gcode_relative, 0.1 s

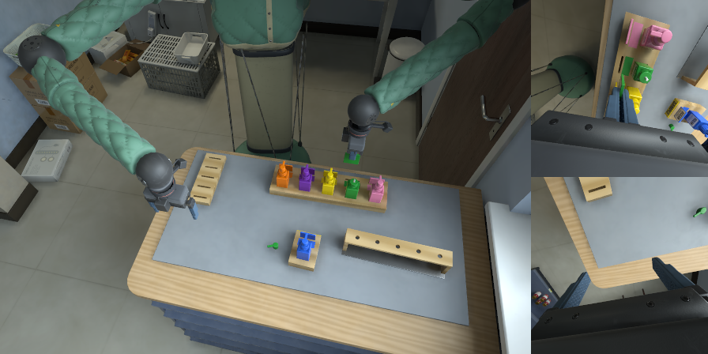R 833 -218 231, 0 0 -100, 20 98 0, 110. L 597 324 185, 0 0 -100, 98 -20 0, 4. Base. Camera 1351 107 1159, -56 -6 -82, -3 100 -5

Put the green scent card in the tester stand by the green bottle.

T1 G91 G1 X0.6 Y-0.2 Z-0.4
T2 G91 G1 X0.1 Y5.7 Z-22.6 A0.0 B0.0 C0.0 S0.0
